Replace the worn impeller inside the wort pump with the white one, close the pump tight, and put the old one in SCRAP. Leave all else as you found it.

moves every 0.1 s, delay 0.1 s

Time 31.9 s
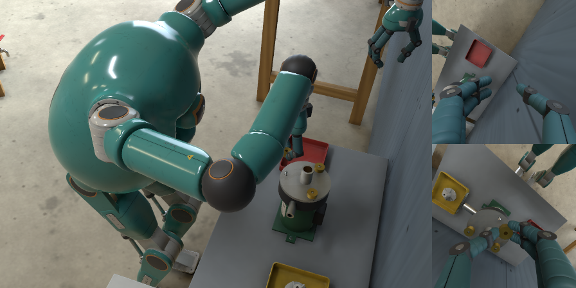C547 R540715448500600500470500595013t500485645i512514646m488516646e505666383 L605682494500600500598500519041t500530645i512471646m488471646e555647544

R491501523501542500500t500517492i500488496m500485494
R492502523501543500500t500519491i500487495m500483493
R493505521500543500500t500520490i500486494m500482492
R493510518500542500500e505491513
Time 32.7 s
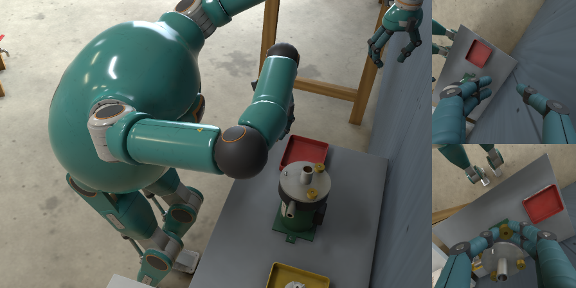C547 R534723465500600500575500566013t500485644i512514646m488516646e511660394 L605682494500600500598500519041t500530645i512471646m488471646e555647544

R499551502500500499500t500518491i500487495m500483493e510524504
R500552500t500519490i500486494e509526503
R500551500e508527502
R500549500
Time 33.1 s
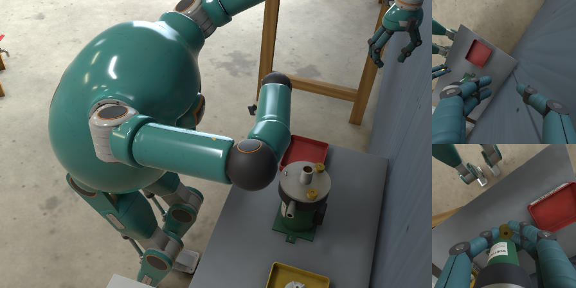C547 R533745467500600500576500565013t500485644i512514646m488516646e516671396 L605682494500600500598500519041t500530645i512471646m488471646e555647544

R500543500
R500533499
R500524499500500500500t500517492i500488495m500484493
R500517500t500514494i500489496m500486494
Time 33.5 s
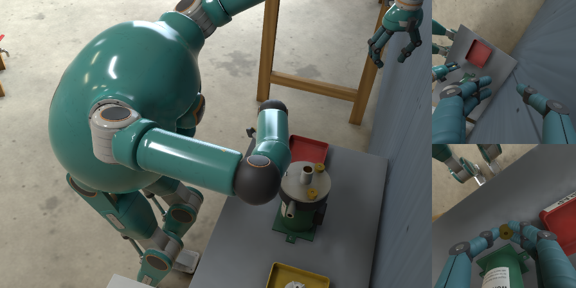C547 R533764467500600500576500565012t500486644i512514646m488516646e519683397 L605682494500600500598500519041t500530645i512471646m488471646e555647544

R500512501t500512495i500491497m500487495
R500507500
hold
hold
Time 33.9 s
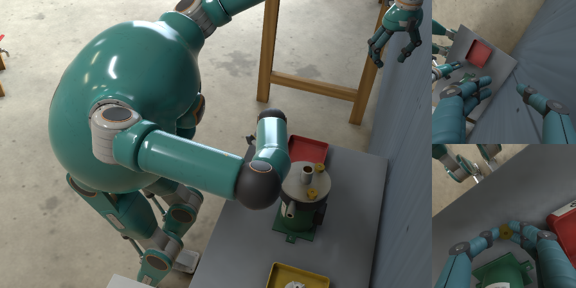C547 R533770467500600500576500565013t500485644i512514646m488516646e519687398 L605682494500600500598500519041t500530645i512471646m488471646e555647544

hold
R500500500
R500502500
R500504500
R500505500
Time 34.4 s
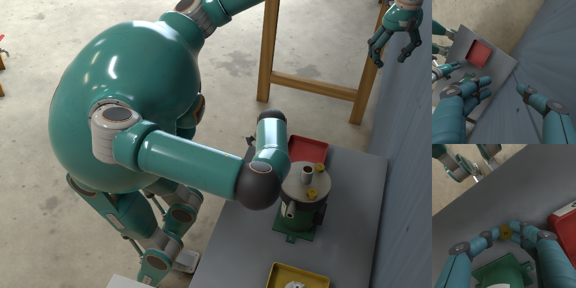C547 R533771467500600500576500565013t500485644i512514646m488516646e519687398 L605682494500600500598500519041t500530645i512471646m488471646e555647544

R500505500
R500500500
Rt500516493i500490496m500486495
hold
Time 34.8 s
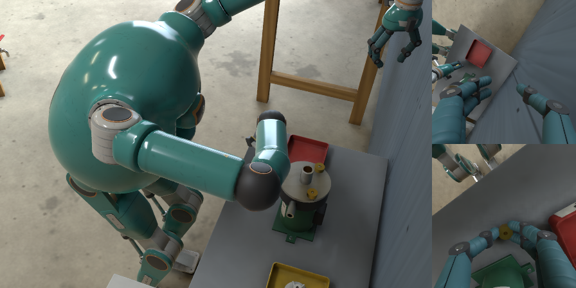C547 R533771467500600500576500565013t500485644i512514646m488516646e519688398 L605682494500600500598500519041t500530645i512471646m488471646e555647544

hold
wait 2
Rt500515494m500487495
Rt500507498i500495499m500493498
Rt500499500i500501500m500500501
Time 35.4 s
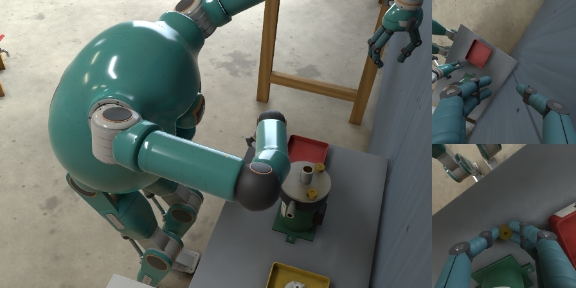C547 R533771467500600500576500565013t500485644i512514646m488516646e519688398 L605682494500600500598500519041t500530645i512471646m488471646e555647544

Rt500499500i500502500m500502500
Rt500498500i500503500m500503500
R500500500t500497500i500504500m500504500
R500498500t500494500i500506500m500506500
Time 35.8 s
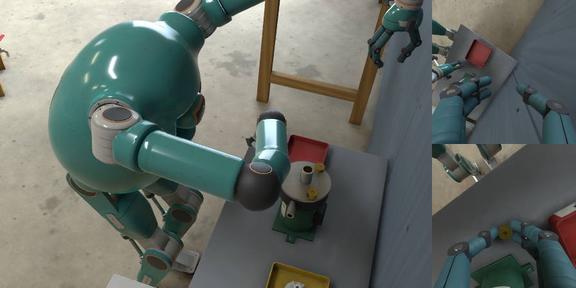C547 R533771467500600500576500565019t500482645i512517646m488518646e519688398 L605682494500600500598500519041t500530645i512471646m488471646e555647544

R500493500i500506500
R500489500t500496500m500503500
R500485500
R501480501
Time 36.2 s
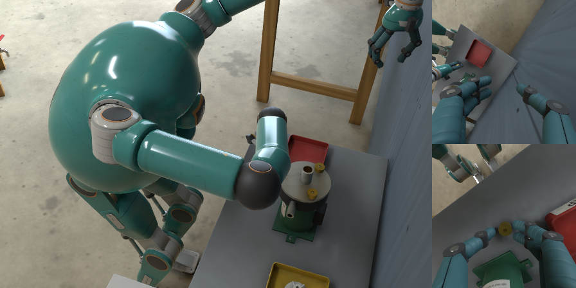C547 R533768467500600500576500565030t500476645i512523646m488523646e519686398 L605682494500600500598500519041t500530645i512471646m488471646e555647544

R501469501
R500459500
R500451500e493468497
R499449501
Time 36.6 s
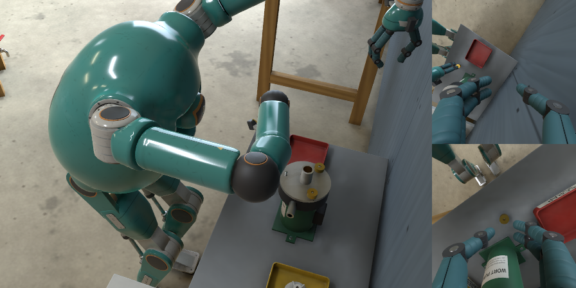C547 R533753467500600500576500565030t500476645i512523646m488523646e518679396 L605682494500600500598500519041t500530645i512471646m488471646e555647544

R500447501
R501448499
R504449494
R507453487500502501500
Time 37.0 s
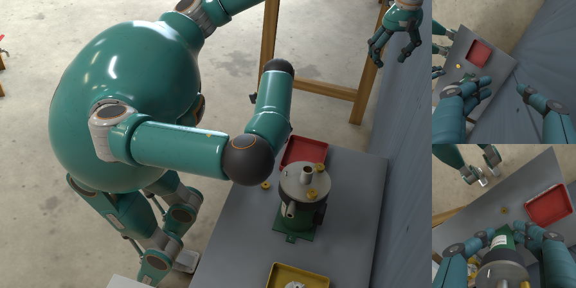C547 R534730467501600500576500565030t500476645i512523646m488523646e514665395 L605682494500600500598500519041t500530645i512471646m488471646e555647544

R514461475500509501500e483482486
R520473464500516500500e481487482
R523487458500519500500
R525495455500519500500
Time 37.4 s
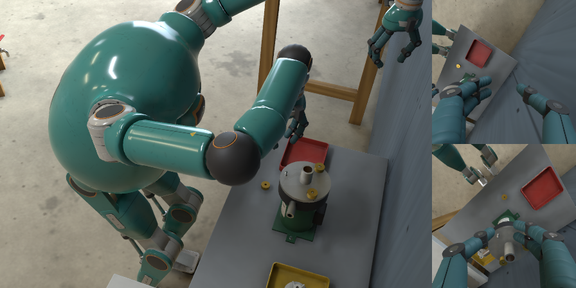C547 R541715455500600500585500552030t500476645i512523646m488523646e507658390 L605682494500600500598500519041t500530645i512471646m488471646e555647544

R526500453499518500500
R526502454499517500500
R523511460500516500500
R518521468499513499500
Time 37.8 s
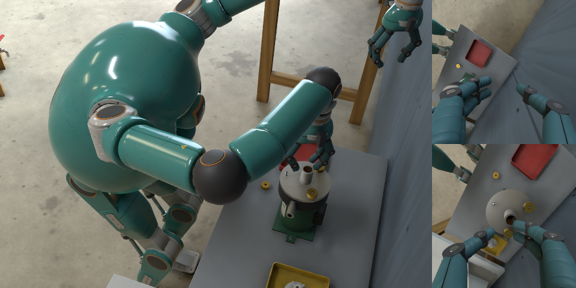C547 R552715435499600500596500527030t500476645i512523646m488523646e501660382 L605682494500600500598500519041t500530645i512471646m488471646e555647544

R510527481499507499500e498511493
R504526493e500509496
R500521500e502506499
R500514501
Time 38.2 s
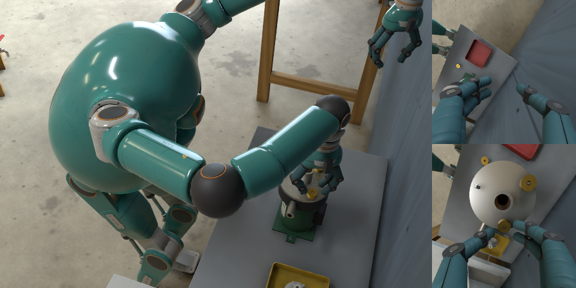C547 R556726428500600500598500518030t500476645i512523646m488523646e500665378 L605682494500600500598500519041t500530645i512471646m488471646e555647544

R500507501500500500500
R499504500
R500500500
hold
hold
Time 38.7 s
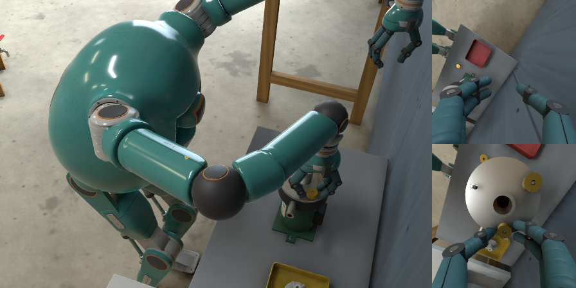C547 R556729428500600500598500518030t500476645i512523646m488523646e501667378 L605682494500600500598500519041t500530645i512471646m488471646e555646544

hold
R506499508500523500500
R511498514500543500500
R511499507500532500500
R507500495500508499500
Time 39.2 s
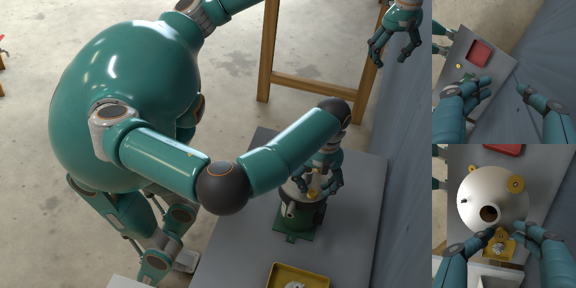C547 R558729431500600500599500487031t500476645i512523646m488523646e504666381 L605682494500600500598500519041t500530645i512471646m488471646e555646544

R500500492500478500500e497501497
R496500494500453500500t500501500i500500501e496502495
R499501495500442500500t500503500e499505496
R504501497500440500500t500505499e502506499
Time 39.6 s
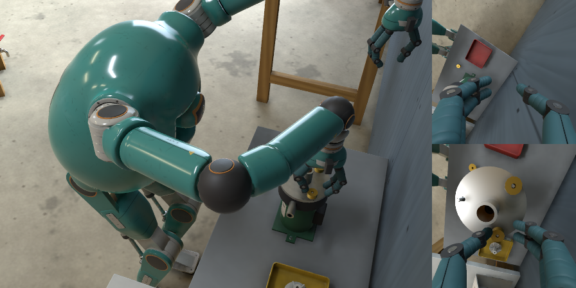C547 R558729431500600500599500511034t500472646i512523646m488523646e503667381 L605682494500600500598500519041t500530645i512471646m488471646e555647544

R507500502499440500500t500506499
R508500507500444500500t500508499
R509500504500464500500t500509498
R508500497500490499500t500511498
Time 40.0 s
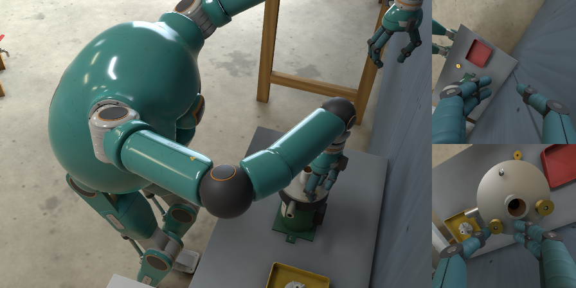C547 R560729430499600499557501582037t500470647i512523647m488523646e505670381 L605682494500600500598500518041t500530645i512471646m488471646e555647544

R497500489500521499500t500510498
R485500486501546500500t500507498e484493486
R480500496501555500500t500503499e487490490
R484499510500556499500t500500499e495491498
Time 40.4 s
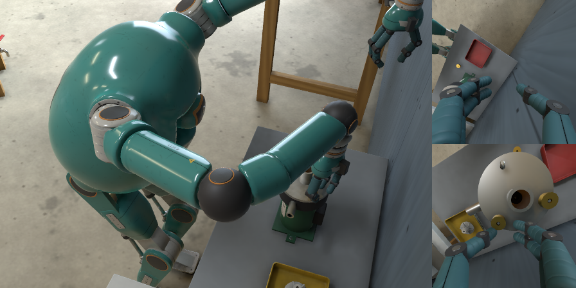C547 R559729427500600500574500567026t500480645i512523647m488523646e502669379 L605682494500600500598500519041t500530645i512471646m488471646e555647544

R498500516500557500500t500496501e505493508 Le500500499
R512500515500556499500t500495501e512493515
R514501504500537500500t500495501
R510499494500512500500t500497501
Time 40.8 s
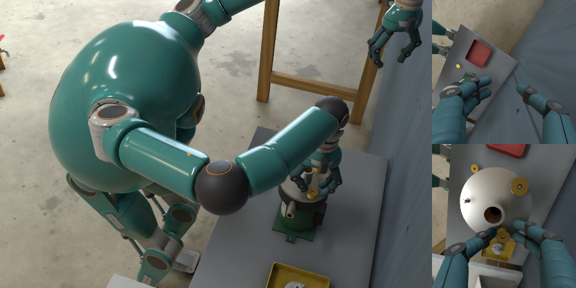C547 R557729432500600499599500489028t500478645i512523647m488523646e503666381 L605682494500600500598500519041t500530645i512471646m488471646e555647544

R502500492500481500500
R496500494500455500500
R498501495500442500500t500504499e498506495
R503501497500440500500t500505499e501504499
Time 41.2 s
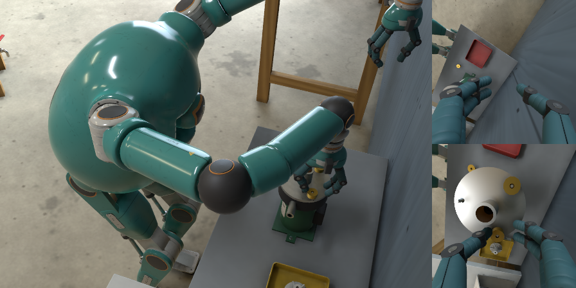C547 R558728431500600500600500509035t500472646i512523647m488523646e503667381 L605682495500600500598500519041t500530645i512471646m488471646e555647544

R507501502499440500500t500506499
R508501507499442500500t500508498
R510500504500462500500t500510498
R510500497501487500500t500511498
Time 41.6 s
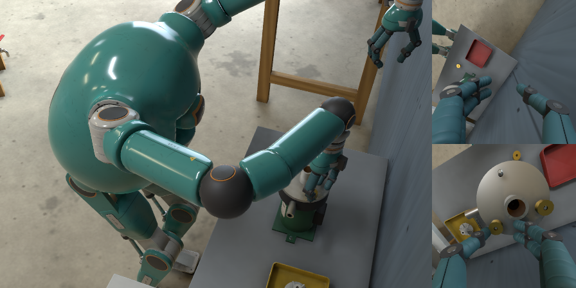C547 R560729430500600499558501582037t500469647i512523647m488523646e505670381 L605682494500600500598500518041t500530645i512471646m488471646e555647544

R498500489501518500500t500511498e492496493
R485500485500544499500e484492486
R480500495500555499500t500502499e487492489
R483501509500557499500t500499500e494494497
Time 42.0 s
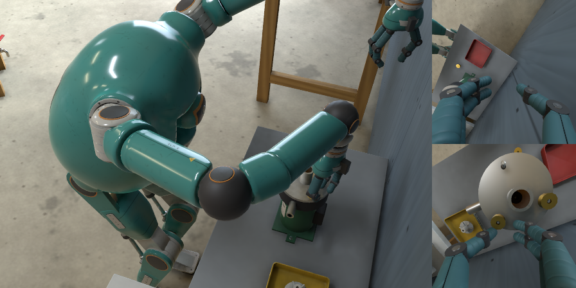C547 R559729427500600500573500569026t500481645i512523647m488523646e502669379 L605682494500600500598500519041t500530645i512471646m488471646e555646544

R497499515500557499500t500496501e504492508
R511500515501557500500t500495501e511494514
R515500506501540500500e510498511
R510500495500514500500e504500504
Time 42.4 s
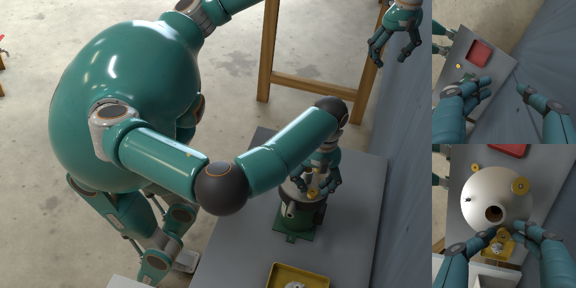C547 R557729432500600500600500490028t500478645i512523647m488523646e503666381 L605682494500600500598500519041t500530645i512471646m488471646e555646544

R502499492500483500500e498502497
R496501494500457500500t500501500e497505494
R498501495499443500500e498506495
R503500496499439500500t500505499e501505499
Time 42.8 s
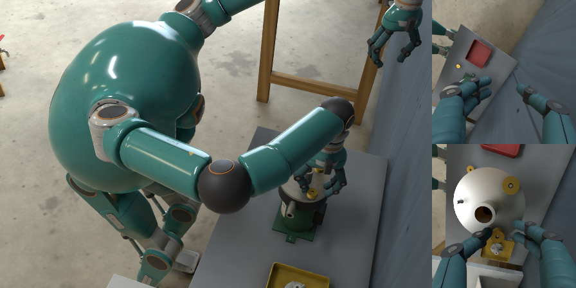C547 R558729431500600500600500506034t500472646i512523647m488523646e503667381 L605682495500600500598500519041t500530645i512471646m488471646e555647544

R506501501500440501500e504507502
R508500507500442500500t500508498
R509501505500459500500t500509498
R509500499500484500500t500511498
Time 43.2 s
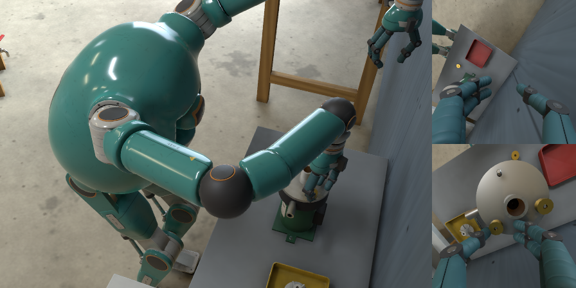C547 R560729430500600500559501580037t500469646i512523647m488523646e505670381 L605682494500600500598500519041t500530645i512471646m488471646e555647544

R500500490500515500500t500511498
R487500485500542499500t500508498e484493486
R480500493500555499500t500504499e485491487
R482499508501557499500t500501500e493492496
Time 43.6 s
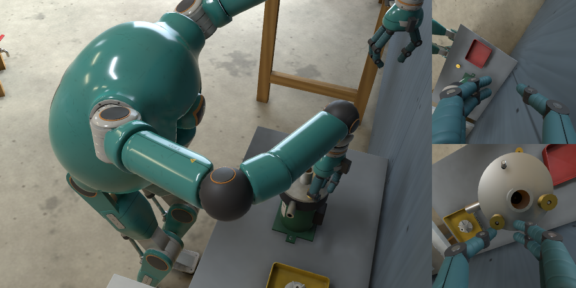C547 R559729427500600499571501571026t500480644i512523647m488523646e503669379 L605682494500600500598500519041t500530645i512471646m488471646e555647544

R495501515501557500500t500496501e504493506
R511500515500557500500t500495501e512494514
R515501507500542500500t500495501e511497512
R510501496
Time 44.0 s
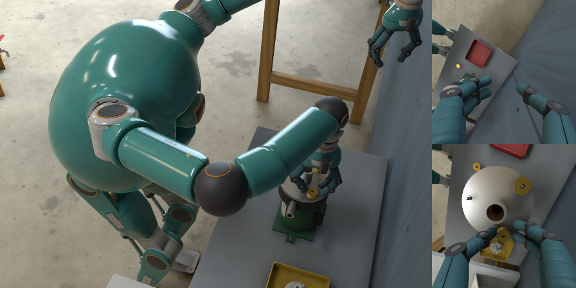C547 R557729432500600500600500493028t500479645i512523647m488523646e503666381 L605682494500600500598500519041t500530645i512471646m488471646e555646544

R503499492500487499500
R497500494500459500500
R498500495499444500500e498505495
R502501496499441500500t500504499e499504498
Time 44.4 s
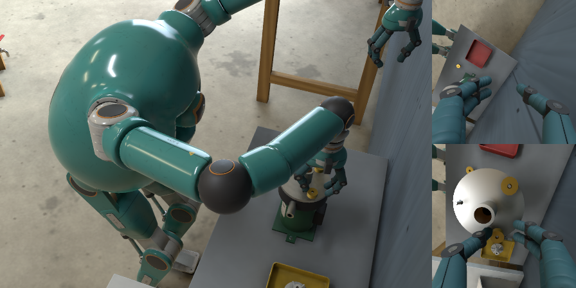C547 R559729431500600500600500505034t500472646i512523647m488523646e503667381 L605682494500600500598500519041t500530645i512471646m488471646e555646544

R506500500500440500500t500506499e503505501
R508499506500441500500t500508499
R509500505500457500500t500509498
R510500499500481500500t500511498
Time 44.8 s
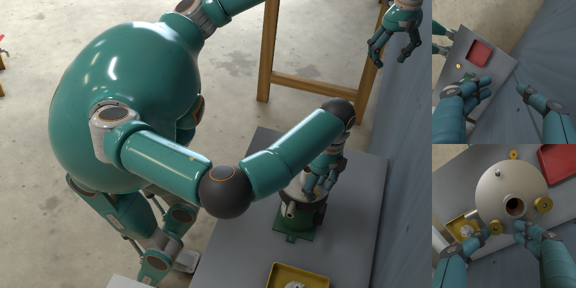C547 R560729430500600500561500579037t500469647i512523647m488523646e504670381 L605682494500600500598500518041t500530645i512471646m488471646e555647544

R501500491500512500500t500511497
R487500485500539500500t500508498
R485500486500537500500e485494487
R493500494500516499500t500501500
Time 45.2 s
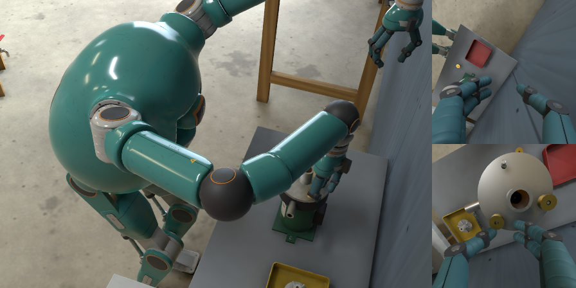C547 R560729427500600500570500572026t500480644i512523647m488523646e503670379 L605682494500600500598500519041t500530645i512471646m488471646e555647544

Rt500496501
R500501501500500501500t500494501
Rt500495501
R500499500500500500500t500497501
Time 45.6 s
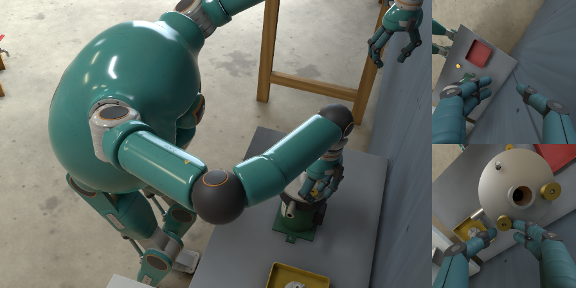C547 R558729426500600500579500561028t500478645i512523647m488523646e501669377 L605682494500600500598500519041t500530645i512471646m488471646e555647544

R500498500500505499500
R500497500500511500500
R500496500500520500500
R500494500500529500500
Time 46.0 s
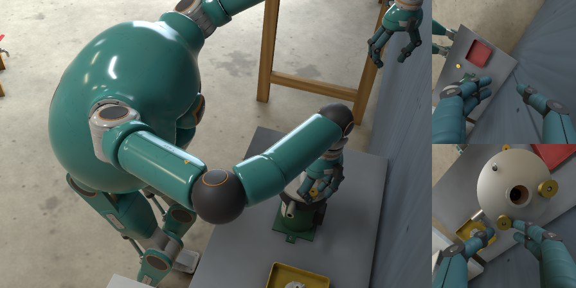C547 R558728426500600500584500554031t500475646i512523647m488523646e501669378 L605682494500600500598500519041t500530645i512471646m488471646e555646544

R500492500500536499500e497491501
R499492501500539499500e498488503
R498494503500541500500
R496497506501542500500
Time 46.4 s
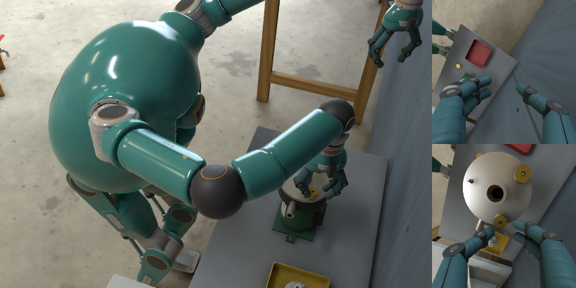C547 R558725426500600499600500507031t500475646i512523647m488523646e500665378 L605682494500600500598500519041t500530645i512471646m488471646e555646544

R496499507501540499500
R495501506500536499500
R497503505500527500500
R498506504500517500500e501498502
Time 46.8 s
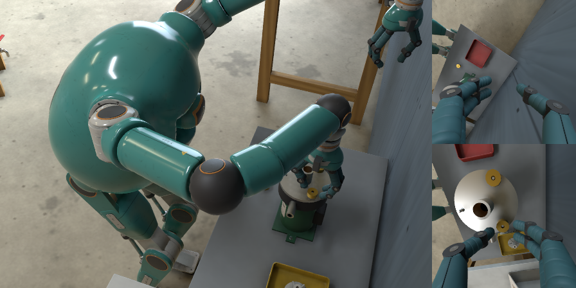C547 R556724428500600500587500450031t500475646i512523647m488523646e500663379 L605682494500600500598500519041t500530645i512471646m488471646e555647544

R499510502500509500500e501500501
R499512500e501504499
R500509499e501504499
R500504500e500500500
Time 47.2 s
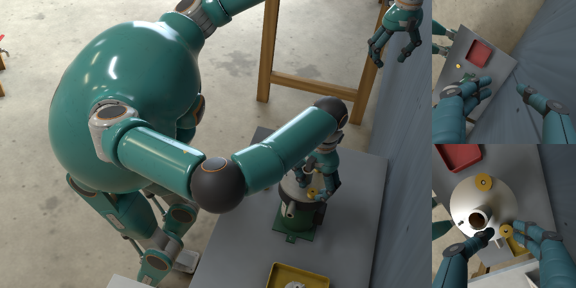C547 R555728429500600500577500436031t500475646i512523647m488523646e500664379 L605682494500600500598500519041t500530645i512471646m488471646e555646544

hold
hold
hold
Rt500505500i500494500m500495500
hold
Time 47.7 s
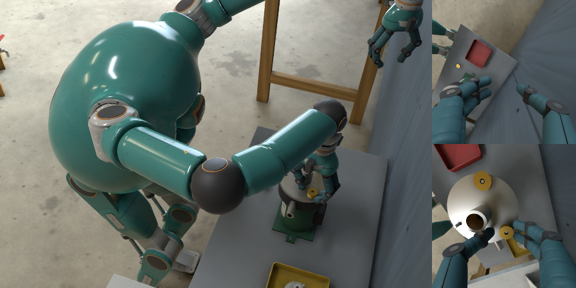C547 R555729429500600500577500436031t500475646i512523647m488523646e500664379 L605682494500600500598500519041t500530645i512471646m488471646e555646544

Rt500505500i500494500m500495500
Rt500505500i500494500m500495500
Rt500505500i500499499m500495500
R500500500t500505500i500500499m500500499
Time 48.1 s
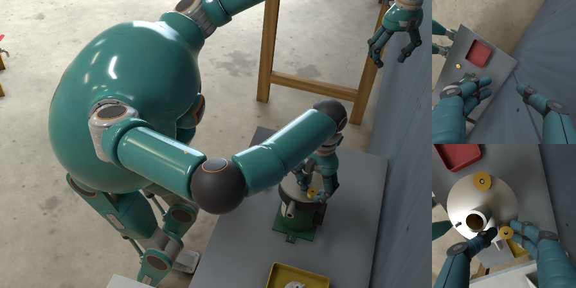C547 R555729429500600500577500436020t500481646i512518647m488518647e500664379 L605682494500600500598500519041t500530645i512471646m488471646e555646544

Rt500501499i500497499m500499499
R500500500500498500500t500513494i500486496m500488496
R500500500500486500500t500525486i500476490m500477491
R500500499500473500500t500533480i500471486m500471487
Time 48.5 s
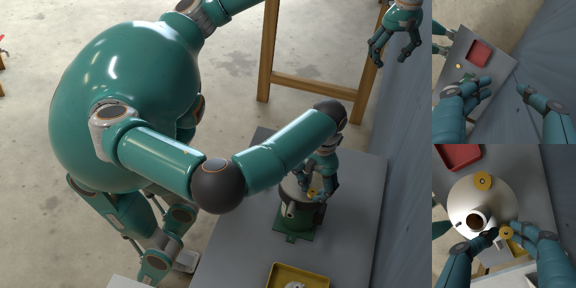C547 R555729429500600500578500437016t500484645i512517647m488517646e500664379 L605682494500600500598500519041t500530645i512471646m488471646e555646544

R499500500500468501500m500473487
R499499500500467501500t500532480i500474487
R499499500500467500500
R499499500500467500500e500500500
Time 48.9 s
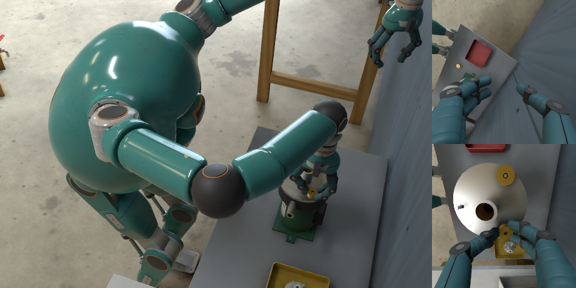C547 R555729429500600500597500477012t500486644i512514646m488515646e501666378 L605682494500600500598500519041t500530645i512471646m488471646e555646544

R500499500500467501500
R500500500500467501500
R500500500500467500500
R500499500500467500500
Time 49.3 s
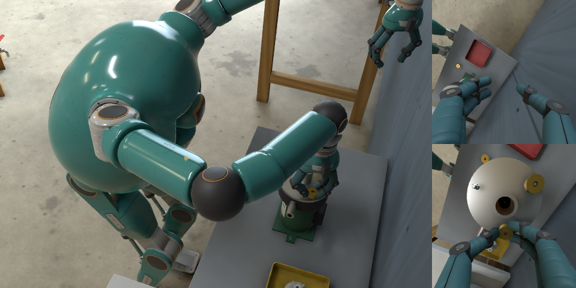C547 R555729429500600500597500526012t500486644i512514646m488515646e501667378 L605682494500600500598500519041t500530645i512471646m488471646e555646544

R500499500500466501500
R500500500499468501500e502502501
R500500501499481500500
R499499501500494500500
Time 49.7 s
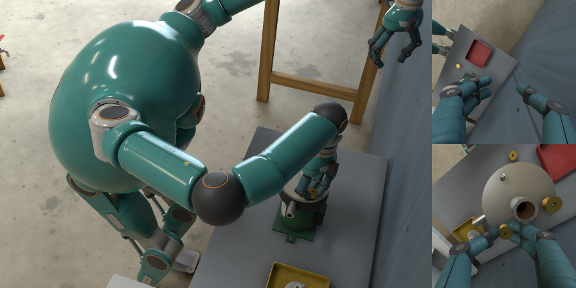C547 R555729428500600500573500569012t500486644i512514646m488515646e501669377 L605682494500600500598500519041t500530645i512471646m488471646e555646544

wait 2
Rt500517492i500486495m500486495
Rt500501500i500499500m500499500
Rt500499500i500501500m500501500
Rt500498500i500502500m500502500
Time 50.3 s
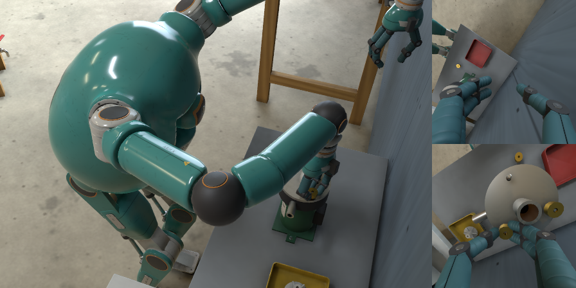C547 R555729428500600500569500573014t500484645i512515647m488516646e501669377 L605682494500600500598500519041t500530645i512471646m488471646e555646544

Rt500497499i500503499m500503499
R500500500500504500500t500494500i500507500m500506500
R500500496500520500500t500493500i500507500m500507500
R501499494500537500500t500496500m500505500
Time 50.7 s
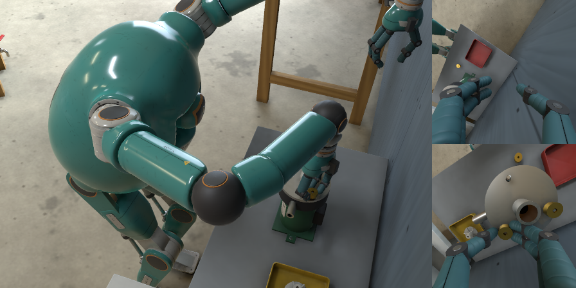C547 R555729429500600500570500571022t500480645i512518646m488520646e501669377 L605682494500600500598500519041t500530645i512471646m488471646e555646544

R499499502500545500500t500498500m500502500e501493503
R499499513500545500500
R506499515500546499500
R513501510500544499500e510495513 Le500502500
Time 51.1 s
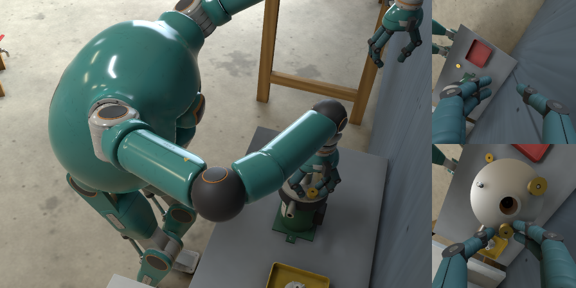C547 R555729430500600500598500519031t500476645i512523646m488524646e501667378 L605682494500600500598500519041t500530645i512471646m488471646e555646544

R513500500500527500500
R508500492500505500500
R501499493500477500500
R497500495500454500500t500502500
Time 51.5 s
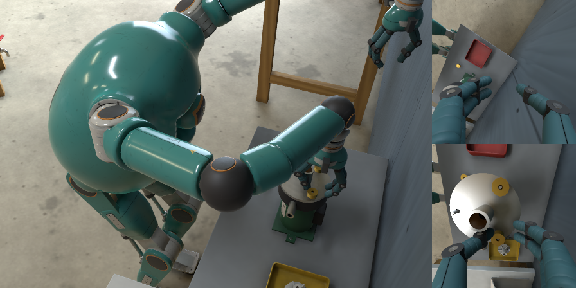C547 R559729431500600500598500479033t500474645i512523646m488524646e504666382 L605682494500600500598500519041t500530645i512471646m488471646e555646544

R499501495500443500500e498505495
R503501496500440500500t500505500e500503499
R507500502499440500500t500507499
R508500507499444500500t500508499
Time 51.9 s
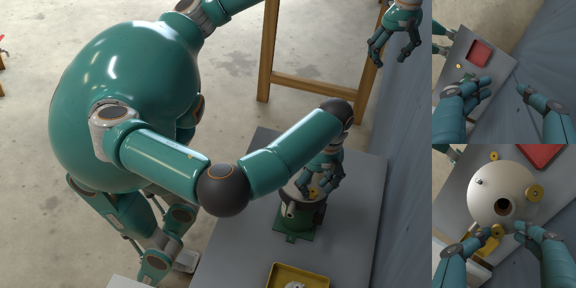C547 R558729430500600500585500553036t500470646i512523646m488524646e503668380 L605682494500600500598500519041t500530645i512471646m488471646e555646544

R510500504500464500500t500510498
R508500497501490500500t500511497
R497500489501522500500t500510497
R484500485500546499500t500507498e484492486
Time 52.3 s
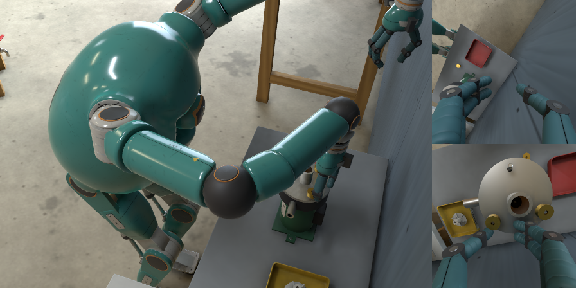C547 R562729430500600500548500588031t500475646i512523646m488524646e505671382 L605682494500600500598500519041t500530645i512471646m488471646e555647544

R480500496500555499500t500503499e487490490
R484499510500556499500t500500501e495492498
R498500516500557500500t500496501e506493508
R512500515501556500500t500495501e512493515 Le499499500
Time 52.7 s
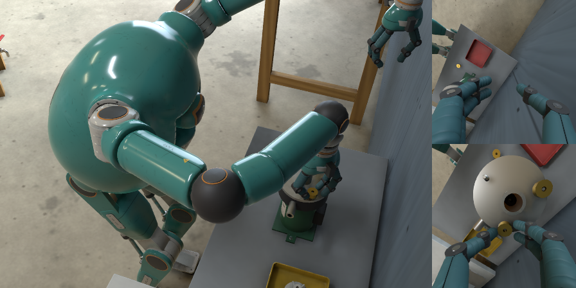C547 R555729428500600500595500531026t500481644i512523646m488524646e501668378 L605682494500600500598500519041t500530645i512471646m488471646e555646544

R515501504501537500500 Le501504500
R509500493500512500500
R501499492500480500500
R497500495499455500500
